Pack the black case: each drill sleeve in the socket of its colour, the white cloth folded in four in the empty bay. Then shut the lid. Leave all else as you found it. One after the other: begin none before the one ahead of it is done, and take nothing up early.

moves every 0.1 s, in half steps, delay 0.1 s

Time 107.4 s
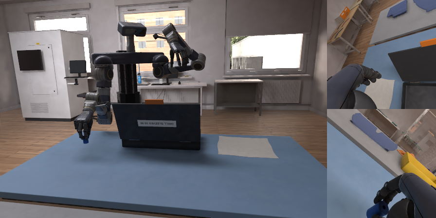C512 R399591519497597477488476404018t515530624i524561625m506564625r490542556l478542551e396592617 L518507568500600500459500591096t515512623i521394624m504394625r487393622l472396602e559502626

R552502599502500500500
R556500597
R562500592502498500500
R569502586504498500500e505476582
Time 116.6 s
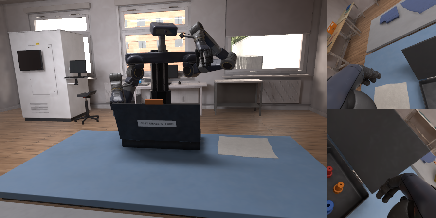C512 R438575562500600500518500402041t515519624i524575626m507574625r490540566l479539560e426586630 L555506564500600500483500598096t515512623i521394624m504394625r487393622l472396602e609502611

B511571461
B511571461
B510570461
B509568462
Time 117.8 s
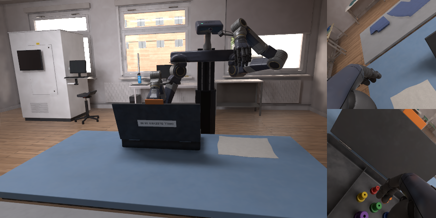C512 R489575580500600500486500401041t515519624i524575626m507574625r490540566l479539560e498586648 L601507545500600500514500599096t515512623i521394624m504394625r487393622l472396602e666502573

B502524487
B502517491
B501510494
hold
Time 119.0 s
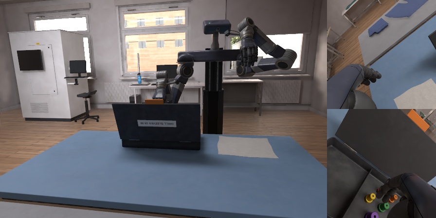C512 R496575581500600500482500402041t515519624i524575626m507574625r490540566l479539560e509586649 L606507542500600500519500598096t515512623i521394624m504394625r487393622l472396602e673502566

Li495500500m502556459r502561468l506556494
Lm502539454r502549450l507561465
Li498500500m502515467r501520456l504538454
Lr501504476l501509464
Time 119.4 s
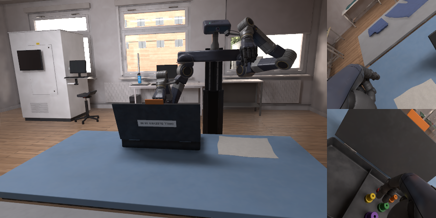C512 R496575582500600500482500402041t515519624i524575626m507574625r490540566l479539560e509586649 L606507542500600500519500598073t515512623i516395624m506454588r489456592l477452596e673502566

Ll500500488
Lr501501497l501500498
Rt500498500i499502500m499499499 Lr500500498l501500498
Rt500491501i498511501m499487492 Ll501500498
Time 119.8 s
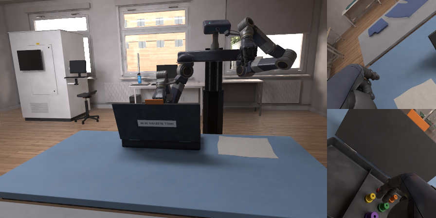C512 R496575582500600500482500402041t515519624i524575626m507574625r490540566l479539560e509586649 L606507542500600500519500598072t515512623i516395624m506456575r490460568l479462563e673502566

Rt500480501i495522500m499473474
Rt500473499i495526498m500472462 Ll500499499
Rt500478498i494520497m501485464 Ll500499499
Rm501497478
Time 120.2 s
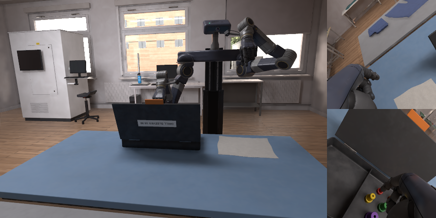C512 R496575582500600500482500402062t515496625i519600625m506545592r490540566l479539560e509586649 L606507542500600500519500598072t515512623i516394624m506456575r490460566l479461560e673502566

Rt500495499i497503499m500499490
Rm500499494
Rt500504501i499498501 Lt500498500i500501500
R514502495t500513502i500490502 L504514500t500490501i500509501e512504505
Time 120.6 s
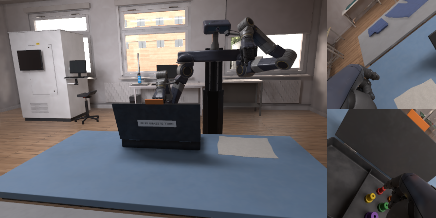C512 R496575582500600500482500402072t515488623i515606624m506543576r490540566l479539560e509586649 L606507542500600500519500598072t515512623i516395624m506456575r490460566l479461560e673502566

R533506486t500514501i500489501 L512534497t500487501i500512501e531508514
R558512472500502500500t500511501i500486501 L522560493500502500500t500485501i500516501e554514527
R580516461t500506500i500488500 L527584486t500487500i500514500e571514540
R594518456500502500500i500488500 L531598484500502502500t500487500i500514500e567530540
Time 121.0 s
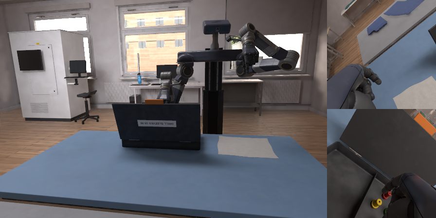C512 R505577577500600500481500402049t515503627i515591625m506543574r490540566l479539560e511587648 L609516540500600500519500598049t515497624i516410625m506456575r490460566l479461560e680504570

R595520454500504500500t500501498i500489500 L531600486t500486500i500513500e554556531
R593520454t500508499i500488500 L529600486498504500500t500496500i500503500e542572526
R591520454498502500500t500510500i500495500 L529600484t501485498i501513498m500500498r500500498l500500498e534574528
R593520454498502500500t500511500i500495500 L529600484500502500500t500498500i500504500m500501500r500500499l501500500e530578530
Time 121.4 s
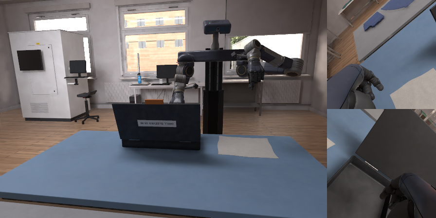C512 R525581566500600501479501402037t515508624i515576626m506543574r490540566l479539560e514588642 L615539536500600500521500598030t515485624i516423625m506456574r490460566l479461560e692514577

R593520454t500506500i500499500 L529600486500502500500t499498500m500501500r500500501l500500501e524584533
R593520454500502500500t500502500i500493499m500500499l500500499 L529600486t500493499i500507499r500500501l501500500e520578537
R591520454500504500500t500502500i500499500m500501500l501500500 L527600486498502500500t500501500i499499500l499500500e521570543
R593520454t500504500 L527600484498504500500t500501500m500499500l500500499e517562545
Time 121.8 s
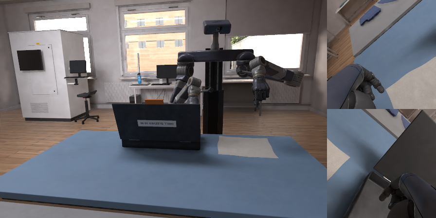C512 R546586556499600501477501403027t515516625i515572625m506543574r490540566l479539559e514585630 L622561532500600500523500597018t515477624i516431624m506457574r490460566l479461560e698531584

R593520454498502498500i500498500 L529600486i499495501l500500501e513558545
R588522457498502498500t500501500i499500500 L529600486500502500500l501500500e509554544
R578526461t500502500 L529600484500502500500e505550542
R564538468500502498500t500501500i500501500 L531598484e502546540
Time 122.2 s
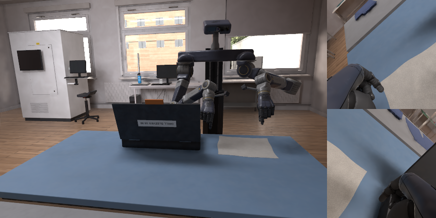C512 R566591545499600500475500403024t515519625i515572625m506544574r490540566l479539559e519580616 L628584529500600501525500597024t515480624i515427625m506456574r490460566l479461560e701544594

R551554475 L533594484e500540536
R535560484 L527578484
R523552491 L521556489
R512532495 L514532495
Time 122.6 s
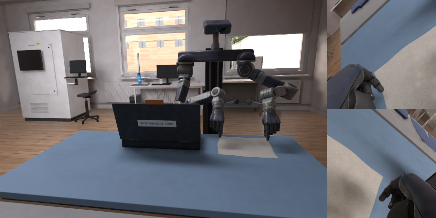C512 R576603540500600501474501403024t515520625i515573625m506544574r490540566l479539559e525579611 L635603525500600500525500597024t515480624i515427625m506456574r490460566l479461559e701553602

R502512500 L504512500
R498500502498500500500
hold
hold
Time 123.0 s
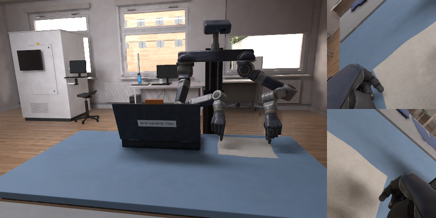C512 R577605539500600500474500403024t515520625i515573625m506544574r490540566l479539559e526580612 L636606524500600500525500597024t515480624i515427625m506456574r490460566l479461559e701555603

hold
L498496502
R496498502
L496496504
L496496504500502500500
L498498502
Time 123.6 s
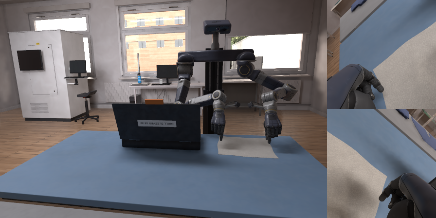C512 R577605539500600500474500403024t515520625i515573625m506544574r490540566l479539559e526580612 L636605524500600500525500597024t515480624i515427625m506456574r490460566l479461559e701555603

hold
R500504504 L500504502
R503520510 L500520504498498500500
R507534512500498498500 L502534506498496500500
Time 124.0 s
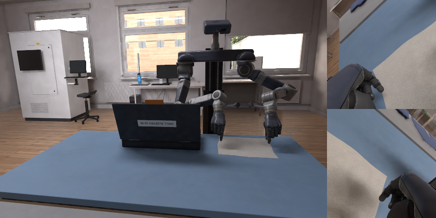C512 R577606539500600500474500403024t515520625i515573625m506544574r490540566l479539559e526580613 L636606524500600500526500597024t515480624i515427625m506456574r490460566l479461559e701555603

R504534508 L502534506
R500526504 L500528502e494506500
R498520502 L498522502
R498516502 L498514502
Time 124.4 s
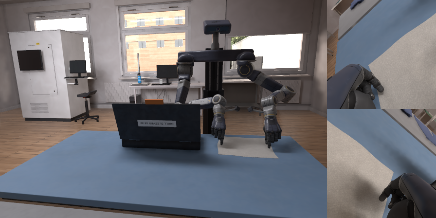C512 R578613541501600500475500403024t515520625i515573625m506544574r490540566l479539559e526582616 L636613525500600500524501597024t515480624i515427625m506456574r490460566l479461559e700558606

L500508504
hold
Lt500500501
hold
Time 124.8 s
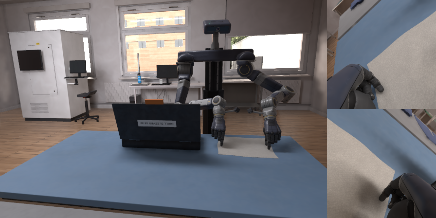C512 R578614541501600500475500403023t515520624i515573625m506544574r490540566l479539559e526582617 L636614525499600499524501597023t515479624i515427625m506456574r490460566l479461559e699558606

Rt500501500i500499500
R498508502t500508499i500493499m500500499r500500499l500500499 Lt501494499i501507499m500500499r500500499
Rt501514497i501487497m500500497r500500497l500500497 Lt501488498i501513498m500500497r500500497l500500498
Rt501517496i502484496 Lt501484497i502516497
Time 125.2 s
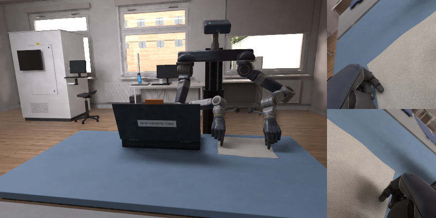C512 R578614541501600500475500403019t515523624i515570625m506544573r490540565l479539559e526582617 L636614525500600499524501597020t515478624i515430625m506456573r490460566l479461559e699558605

Rt501513497i501488497m500500497r500500497l501500497 L498508500t501486497i501512497m500500497r500500497l501500497
R498504500m500500497r500500497l501501497 Lt501489498i501509498m500500497r500500497
Rt500504500i500496500m500500497 Li500504499m500500497l501499497
Rt500501501i500499501m500500497r500500497l500500498 L500504502t500499501i500499501m500500497r500500497
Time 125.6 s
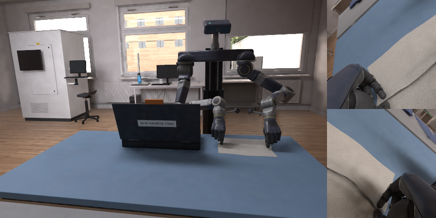C512 R578615541501600500475500403000t516538621i517556622m506544569r490540561l479540555e526583617 L636614525500600500524501597000t516463621i517444622m506456569r490460562l479461556e699558605

Rt500503500i500498500m500500497r500500497l500500498 Lt500498500i500501500m500500497l500500498
Rt500501500i500499500m500500497l500500498 Lt500500501i500500501m500500497r500499497l500500498
R498504500t500504499i501496499m500500497r500501498l500501498 Lt500498500i500503500m500500497l500500498
Rt500506499i501494499 Lt500493498i501507498r500499498l500499498
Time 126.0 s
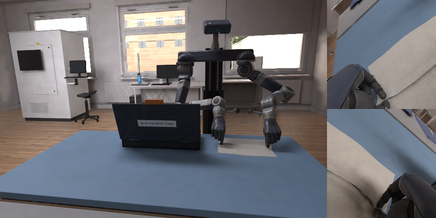C512 R578615541501600500475500403000t516539621i517555622m506544566r491540558l479540553e526583617 L636614525500600499524501597000t516462622i517444623m507456566r490460559l479460553e699558606

Ri501493498m500501498l500501499 Lt500492498i501508498m500499498
Rt500507498r499501499l500501499 Lt500491498r500499499l500499499
R498506502t500508498i501492498m500501499 Ll500499499
Ri501492497r499501499 Lt500490497i501509497r499499499
Rr500502499l500501500 L500508502t501490497r499499499
Rt500509497i501491497
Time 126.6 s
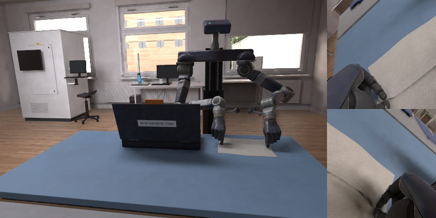C512 R578614541501600500475500403000t516540622i517554623m506545563r490542556l478542551e526583617 L636614525499600499524501597000t516461623i516446624m507455563r490458556l478459551e699558606

Lt501489496i502510496r500499499
hold
Rt500510497
hold
R498502502 L500504502
R498488502i502490496 L500488502
R498470502t500510496 L498470502
R498458502 L498460502
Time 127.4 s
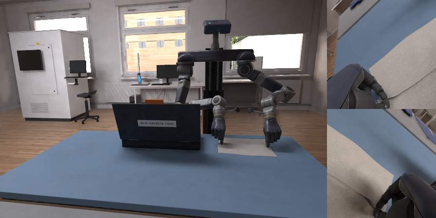C512 R578613541501600500475500403000t516540623i517554624m506545563r490543556l478542551e526582617 L636613524500600500524501597000t516460622i517446624m507455563r490457556l478459551e699558606

R500460504 L498460504
R498476504 L498476504
R498492502
hold
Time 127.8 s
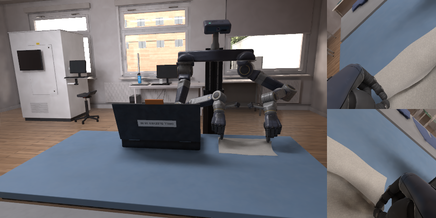C512 R578606541501600500475500403000t516540622i517554624m506545563r490543556l478542551e526581614 L636606525500600499524501597000t516460622i517446624m507455563r490457556l478459551e701556605

hold
hold
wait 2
L500500504
hold
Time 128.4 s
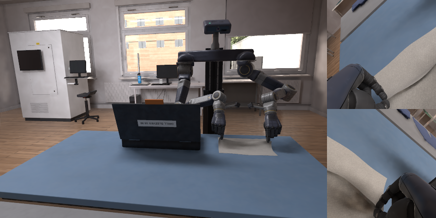C512 R578606541501600500475500403000t516541622i517554624m506545563r490543556l478542551e527581614 L636606525500600499524501597000t516460622i517446624m507455563r490457556l478459551e701556604

hold
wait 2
R498482502 L498482502
R498460502e495486478 L498460502
R498438502 L500438502e511466481
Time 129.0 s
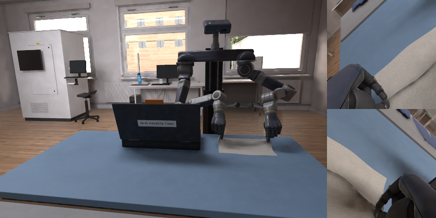C512 R578605541501600500475500403000t516541622i517554624m506545563r490543556l478542551e527581614 L636605525500600499524501597000t516460622i517446624m507455563r490457556l478459551e701555605

R496424502 L500422500e513458477
R494418502 L496416500e508456473
R490420499500498500500 L490418499500498500500
R475428487500496500500 L480428493500496500500
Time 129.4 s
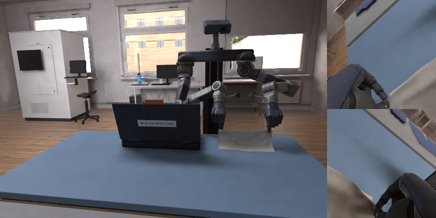C512 R577590541501600500475500403000t516541622i517554624m506545563r490543556l478542551e526575606 L636590525500600499524501597000t516460622i517446624m507455563r490457556l478459551e704547601

R458438476500496500500 L465438486502496500500
R446450467500494500500 L449452479502494500500
R440464462500492500500 L443464477500492498500
R446476467500492500500 L451474483498492498500e467474448
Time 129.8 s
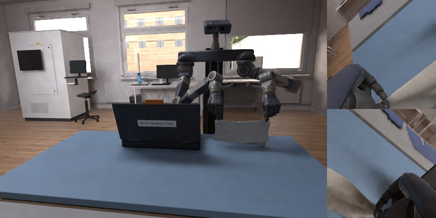C512 R570576536501600500479500402000t516541622i517554624m506545563r490543556l478542551e523569600 L629577521500600500521500598000t516460622i517446624m507455563r490457556l478459551e700541590

R459484478 L463484490e474482464
R482504501500498500500 L482506505500498500500
R497528520 L497528520
R506548532 L506546532
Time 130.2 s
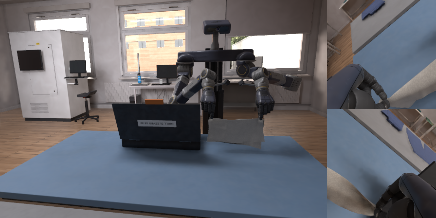C512 R561574531501600500483501402000t516541622i517554624m506545563r490543556l478542551e519568600 L621574519501600500517500599000t516460622i517446624m507455563r490457556l478459551e694538582

R508556540e495536546 L508556540
R507558546 L507558546
R507558548 L507556548
R507558548 L507556548e515532541
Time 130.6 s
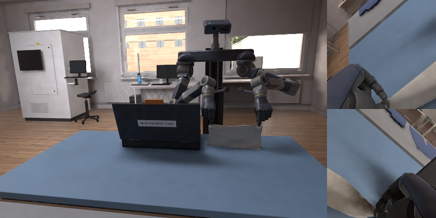C512 R563585539500600500483500402000t516541622i517554624m506545563r490543556l478542551e518576610 L623585527500600500517500599000t516460622i517446624m507455563r490457556l478459551e697545589

R509556548 L509556550e515528543
R507554550 L509554550e513530547
R507554552 L509552550e511530547
R509550552 L509548552e511524547
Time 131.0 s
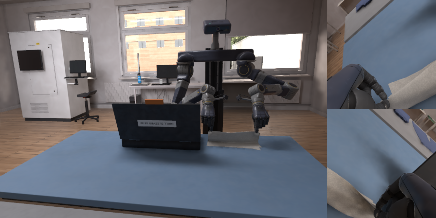C512 R565598549501600500483500402000t516541622i517554624m506545563r490543556l478542551e520584624 L625598537500600500517500599000t516460622i517446624m507455563r490457556l478459551e700552600

R509546554 L507544554e511520549
R509538554 L509538554e511516549
R509534554 L509534554e511512547
R507526550 L509526550e511506541
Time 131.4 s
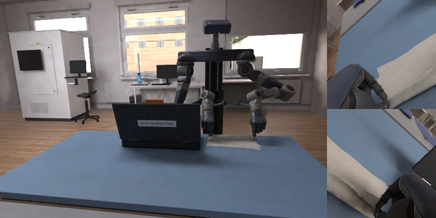C512 R567608560501600500483500402000t516541622i517554624m506545563r490543556l478542551e526591641 L627608548500600500517500599000t516460622i517446624m507455563r490457556l478459551e702557611

R506520540 L504520540e508504534
R503512522 L501510524e503500518
R500504508 L500504508e502500506
Le502500500
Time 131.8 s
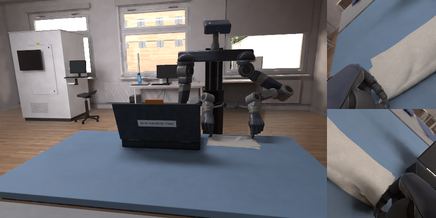C512 R569612568501600500483500401000t516541622i517554624m506545563r490543556l478542551e536593656 L629612556500600499517500599000t516460622i517446623m507455563r490457556l478459551e704558618

hold
hold
hold
hold
